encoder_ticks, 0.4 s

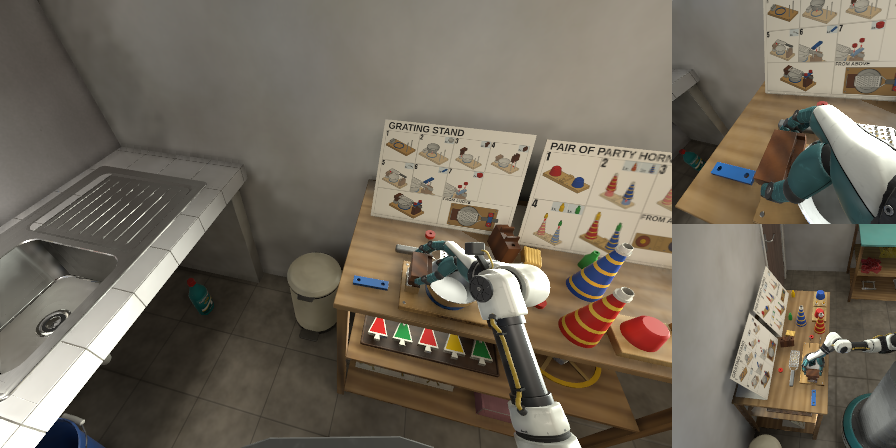R joints 7 21 111 42 -62 38, 518 -213 91, 18 68 -71, 97 -25 0, 69, tips 16 4 125, 24 88 125, 6 88 125, -10 42 56, -22 42 51. Torso joints 353. Base. Head -1 43. Camera 90 -5 657, 71 -1 -70, -1 -100 0
2128,2286,3309,2528,1344,2475,69,16,4,125,24,88,125,6,88,125,-10,42,56,-22,42,51,353,0,0,2048,2041,2532

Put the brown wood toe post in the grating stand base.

2127,2286,3310,2526,1342,2477,74,16,0,125,24,91,125,6,91,125,-10,41,56,-22,42,51,352,0,0,2048,2041,2532
